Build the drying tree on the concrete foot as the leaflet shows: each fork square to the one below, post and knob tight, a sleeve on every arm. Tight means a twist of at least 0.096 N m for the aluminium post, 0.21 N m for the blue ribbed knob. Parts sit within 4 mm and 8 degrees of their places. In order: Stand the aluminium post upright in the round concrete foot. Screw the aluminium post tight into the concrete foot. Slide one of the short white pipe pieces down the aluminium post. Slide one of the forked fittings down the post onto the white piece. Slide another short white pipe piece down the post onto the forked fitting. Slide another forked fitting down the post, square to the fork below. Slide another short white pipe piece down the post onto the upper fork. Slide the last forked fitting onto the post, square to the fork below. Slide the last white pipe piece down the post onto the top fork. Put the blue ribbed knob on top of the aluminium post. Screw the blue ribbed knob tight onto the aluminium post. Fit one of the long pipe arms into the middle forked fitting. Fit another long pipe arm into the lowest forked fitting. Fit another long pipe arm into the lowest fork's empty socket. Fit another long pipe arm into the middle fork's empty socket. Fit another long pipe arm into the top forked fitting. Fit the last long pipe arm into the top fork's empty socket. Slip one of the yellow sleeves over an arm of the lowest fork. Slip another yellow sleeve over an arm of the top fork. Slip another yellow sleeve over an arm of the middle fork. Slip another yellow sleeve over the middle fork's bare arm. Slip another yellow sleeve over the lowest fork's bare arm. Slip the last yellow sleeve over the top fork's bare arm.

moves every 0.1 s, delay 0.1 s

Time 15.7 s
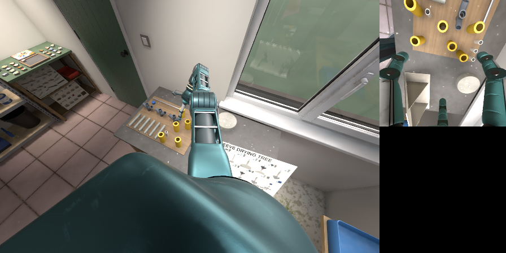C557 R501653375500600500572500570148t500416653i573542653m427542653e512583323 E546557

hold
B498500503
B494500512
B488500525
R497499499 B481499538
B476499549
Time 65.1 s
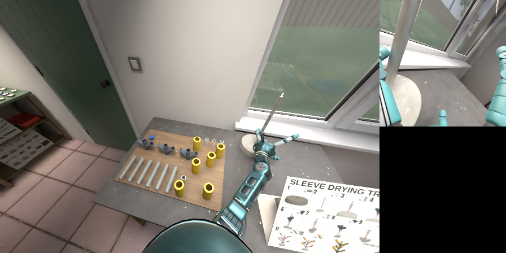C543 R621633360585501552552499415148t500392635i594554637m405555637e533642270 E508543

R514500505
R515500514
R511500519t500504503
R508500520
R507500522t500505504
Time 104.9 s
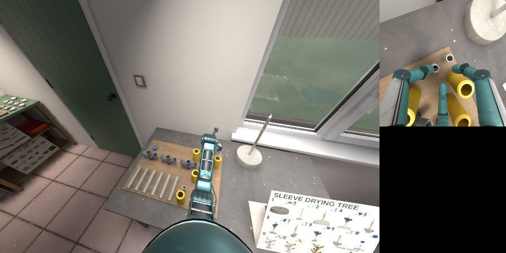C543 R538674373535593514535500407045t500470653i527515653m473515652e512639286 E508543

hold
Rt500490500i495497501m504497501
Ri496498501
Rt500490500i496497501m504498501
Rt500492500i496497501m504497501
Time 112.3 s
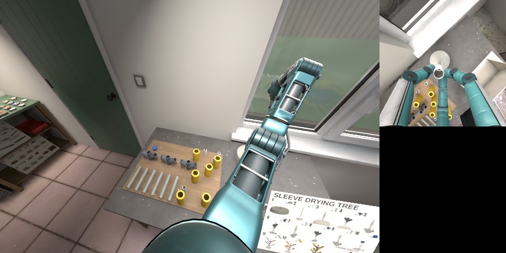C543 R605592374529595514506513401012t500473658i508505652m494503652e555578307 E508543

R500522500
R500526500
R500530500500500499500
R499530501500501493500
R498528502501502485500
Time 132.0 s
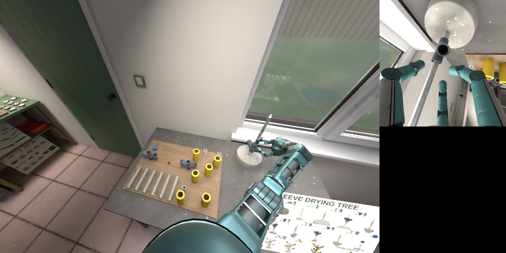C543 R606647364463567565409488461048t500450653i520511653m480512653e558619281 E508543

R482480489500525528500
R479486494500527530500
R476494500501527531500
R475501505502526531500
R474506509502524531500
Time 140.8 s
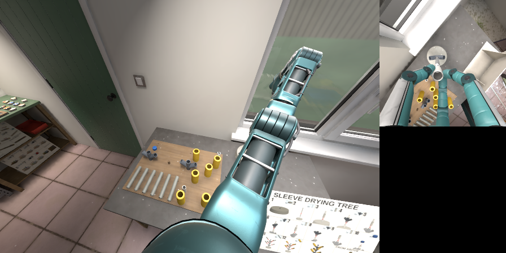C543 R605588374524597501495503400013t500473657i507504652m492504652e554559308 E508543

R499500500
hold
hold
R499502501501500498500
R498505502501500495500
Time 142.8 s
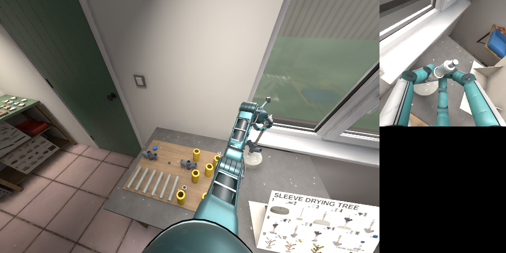C543 R605623374576565498494504400014t500472657i508504652m492504651e534615304 E508543

R500552501500500496500i493496496
R501551501i491495495m505497497
R500547501
R500538500
R501529500
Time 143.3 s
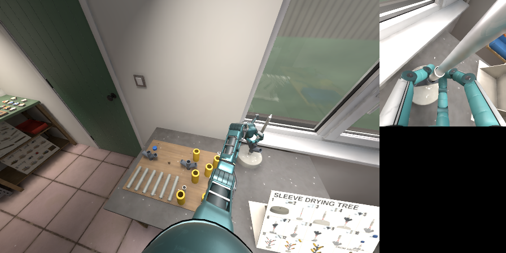C543 R604649375578562498494504400013t500472657i507504652m492504651e530623299 E508543

R501518501i497498499
R500511500i496498498
R499505500i495497498
Ri493496497m504497498
Ri492495496
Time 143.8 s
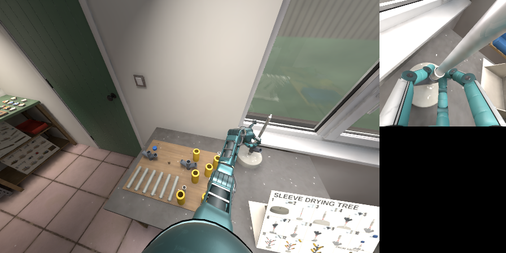C543 R604654375579562498495504400013t500472657i507504652m492504651e530624298 E508543

Ri491495495
Rt500495499i504503500m496503500
Rt500493499
Rt500495498
Rt500492499i504503500m495503500
Rt500490499m498501500
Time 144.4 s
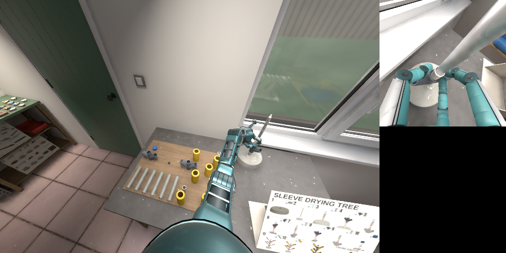C543 R604655374578562499495504400025t500465655i511506652m488507651e530624298 E508543

Rt500491499i501501500m500500501
Rt500492498
Rt500492498
Rt500491498
Rt500494499
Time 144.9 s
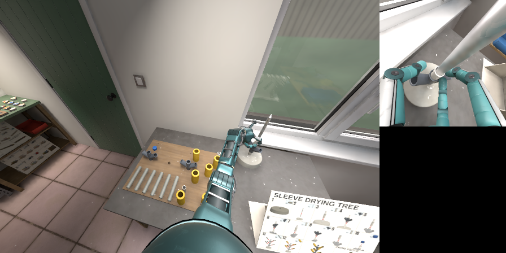C543 R604655374578562499495504400036t500450653i512507652m488507652e530624298 E508543

hold
hold
R496497500t500501500
R491493500
R484488501498499499500
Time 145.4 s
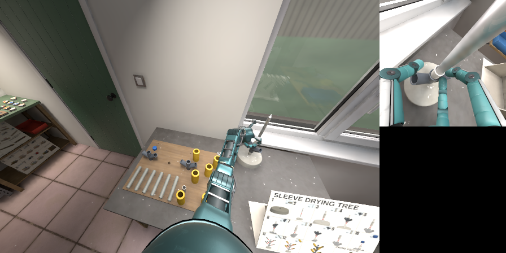C543 R602653374578562499495504400037t500448653i512507652m488507652e529625298 E508543

R477486501496498498500
R472489502490495495500
R470494503483491492500
R470499505476487488500
R470503507471483485500
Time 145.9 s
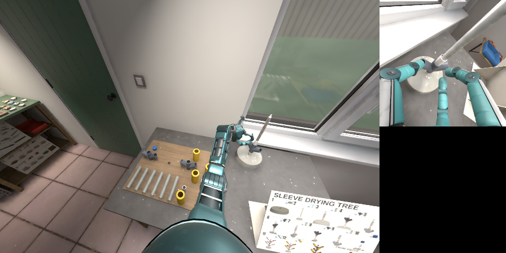C543 R588648376586551496508479403037t500448653i512507652m488507652e520627299 E508543

R469506509470481485500
R468507510470480485500
R468509511470479486500
R468510512470479486500
R468510513470478487500
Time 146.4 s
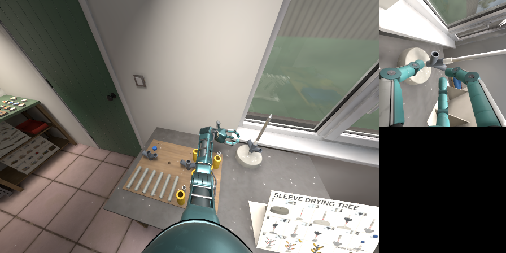C543 R571652382596525510526425439037t500448653i512507652m488507652e510628300 E508543

R469508514470478488500
R471506513470478489500
R471503512469478490500
R471501512469478491500
R472500511468478491500
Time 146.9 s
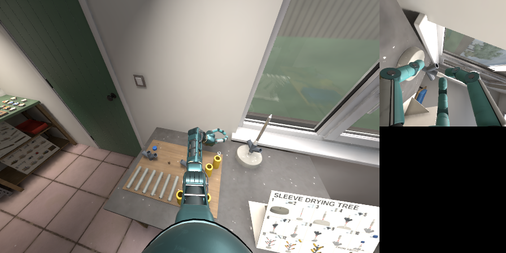C543 R554655390590520539520402502037t500448653i512507652m488507652e504627302 E508543

R472499509468478492500
R471498508468478493500
R471498505468478493500
R471499503469477493500
R471502500470476494500
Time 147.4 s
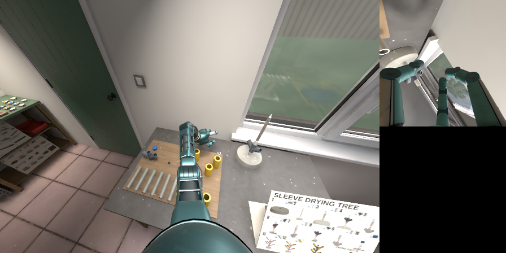C543 R537655394572538558492422561037t500448653i512507652m488507652e498623306 E508543

R471504498470476493500
R472508497471475492500
R475510497474476492500
R485506498484485495500
hold
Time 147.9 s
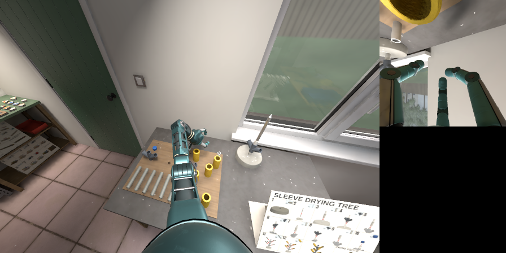C543 R524659393553559561454460579037t500448653i512507652m488507652e493621306 E508543

hold
hold
hold
R490507500490487496500
R480513498480474492500
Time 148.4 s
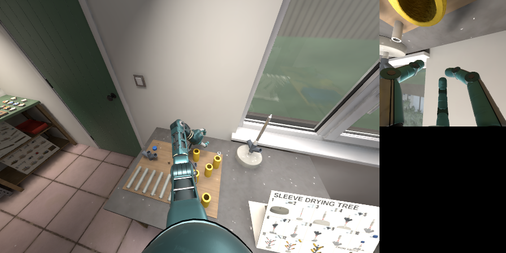C543 R522660393550562561447466578037t500448653i512507652m488507652e493622306 E508543

R476515497476470490500
R477513496476470489500
R477511495476470489500
R478509492476471490500
R479505488474473490500
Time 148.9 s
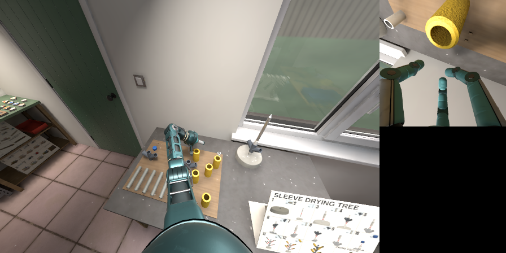C543 R508667390531581551409509541037t500448653i512507652m488507652e488624303 E508543

R479502485473474489500
R479498482471475489500
R481495478470476489500
R482492475469477489500
R484491473469478489500
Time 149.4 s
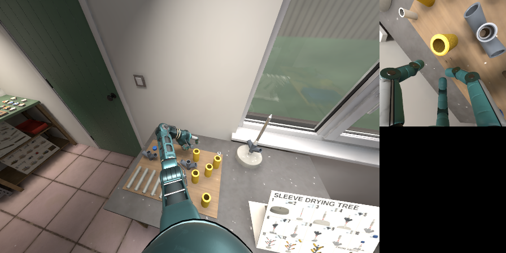C543 R498666378533593516408536482037t500448653i512507652m488507652e482622303 E508543

R485491472468479489500
R487492471468480488500
R489495471469480487500
R491498473469479487500
R493504475470478485500
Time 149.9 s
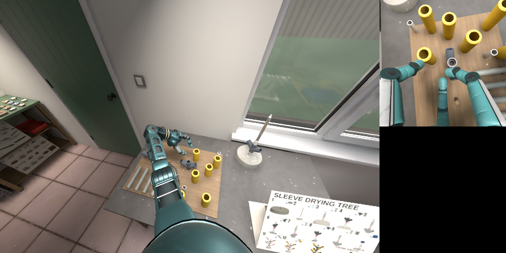C543 R491662361556581479434527430037t500448653i512507652m488507652e475622301 E508543

R495509478472478484500
R497513482475479485500
R499514486479481486500
R500513490485486490500
R500508495491491494500
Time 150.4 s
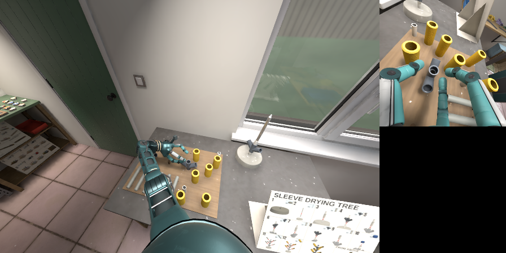C543 R491667352582551475470503405037t500448653i512507652m488507652e471627294 E508543

R500504498496495497500
R500502499
R500501500500500500500
hold
hold
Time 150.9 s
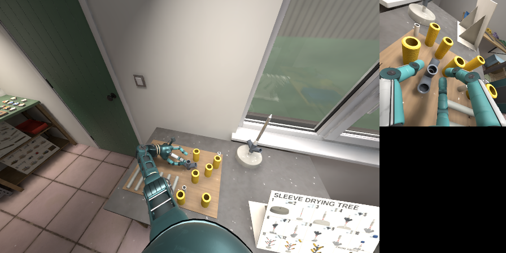C543 R491669352585548477474500403037t500448653i512507652m488507652e470628293 E508543

R503505500
R506511500499500500500
R509516499
R511519499
R510518499
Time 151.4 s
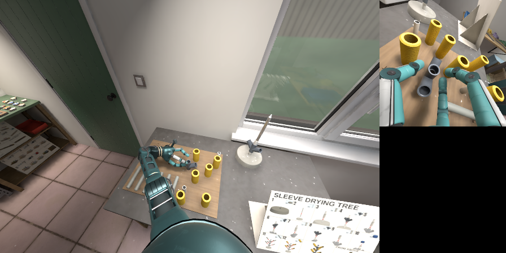C543 R494675352585547477474500403037t500448653i512507652m488507652e472628293 E508543

R507512499
R503506499
hold
R500501500
hold
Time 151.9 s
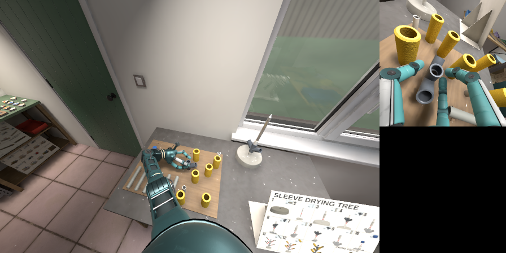C543 R496679351585548477474500403037t500448653i512507652m488507652e472628294 E508543

hold
Rt500511500i493496499m507496499
Rt500511502
Rt500507503
Rt500508503
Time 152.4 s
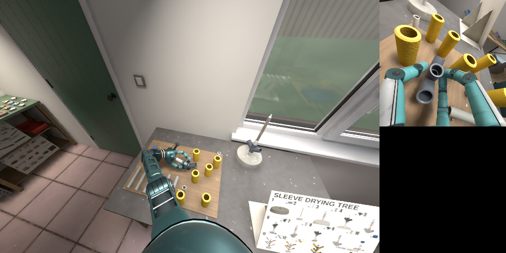C543 R496679351585548477474500403023t500458655i507504652m493504652e472628294 E508543

Rt500511501
Rt500513500
Rt500514499
Rt500516498i496498498m503498498
Ri494496496m505497497
Ri492495495m507496496
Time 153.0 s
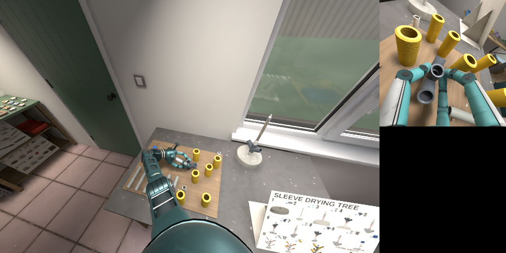C543 R496679351585548477474500403019t500465658i508504652m493504652e472628293 E508543

Ri490494495m508495496
Ri489494494m509495495
R500499499m510494494
R500495500
R500490500500501500500
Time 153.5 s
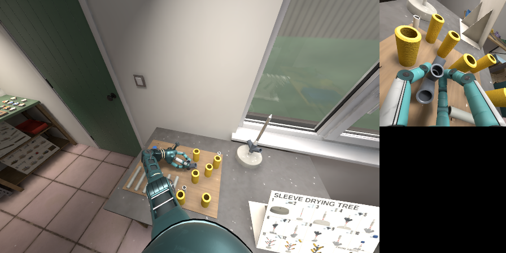C543 R496678351585548477474500403018t500464658i507504652m493504652e473628293 E508543

R500482500
R500475500501502502500
R501473501505506506500
R502473503509510511500
R503475506513515518500
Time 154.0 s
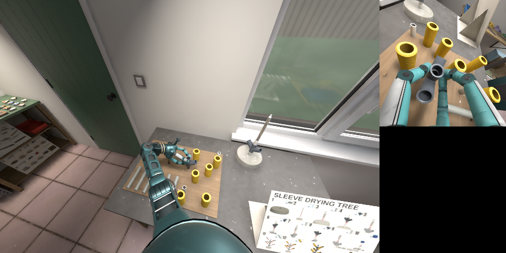C543 R496666352577558474465504406017t500464658i507504652m493504652e476631292 E508543

R503477508517520523500
R504478511521523524500
R506478514523523524500
R511478515524523522500
R516479516525524520500
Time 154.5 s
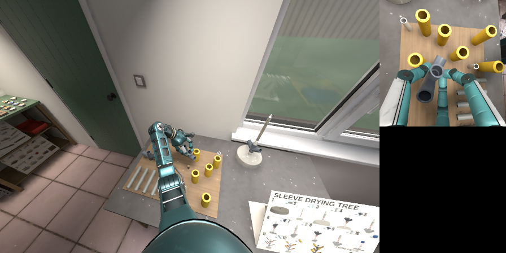C543 R498655359533593482427513433017t500464658i507504652m493504652e484628298 E508543

R522481517527525517500
R527482517527525515500
R531483517527525514500
R534483518528526514500
R535483517528527514500
